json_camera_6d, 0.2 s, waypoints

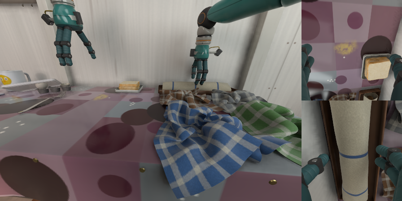R 226 -110 501, 2 88 47, -9 47 -88, 79, tips 0 -48 146, 12 48 147, -12 48 147. L -264 -163 383, 1 86 50, 11 -50 86, 126, tips 0 75 145, 12 -74 147, -12 -74 147. Base. Head 6 20. Camera 938, 0 -94 -35
{"right": {"position": [0.226, -0.110, 0.501], "rotation": [0.996, 0.022, -0.087, -0.088, 0.473, -0.877], "gripper": 0.079, "thumb": [0.000, -0.048, 0.146], "index": [0.012, 0.048, 0.147], "middle": [-0.012, 0.048, 0.147]}, "left": {"position": [-0.264, -0.163, 0.383], "rotation": [-0.994, -0.041, 0.099, 0.106, -0.502, 0.859], "gripper": 0.126, "thumb": [0.000, 0.075, 0.145], "index": [0.012, -0.074, 0.147], "middle": [-0.012, -0.074, 0.147]}, "base": [0.000, 0.000, 0.000], "head": [0.098, 0.352]}

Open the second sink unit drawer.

{"right": {"position": [0.230, -0.123, 0.486], "rotation": [0.994, 0.027, -0.104, -0.105, 0.461, -0.881], "gripper": 0.078, "thumb": [0.000, -0.048, 0.146], "index": [0.012, 0.048, 0.147], "middle": [-0.012, 0.048, 0.147]}, "left": {"position": [-0.264, -0.163, 0.383], "rotation": [-0.994, -0.041, 0.099, 0.106, -0.502, 0.859], "gripper": 0.126, "thumb": [0.000, 0.075, 0.145], "index": [0.012, -0.074, 0.147], "middle": [-0.012, -0.075, 0.147]}, "base": [0.000, 0.000, 0.000], "head": [0.100, 0.351]}
